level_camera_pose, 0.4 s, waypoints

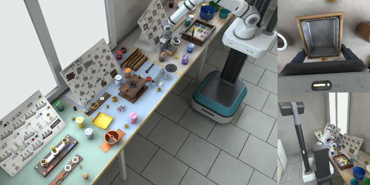R 219 1391 1572, 0 100 0, -58 0 -81, 104. Base. Camera 1410, 0 78 62, 100 0 0
R555848643500600500442500419104 B500500500

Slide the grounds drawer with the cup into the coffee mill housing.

R555848643500600500442500419064
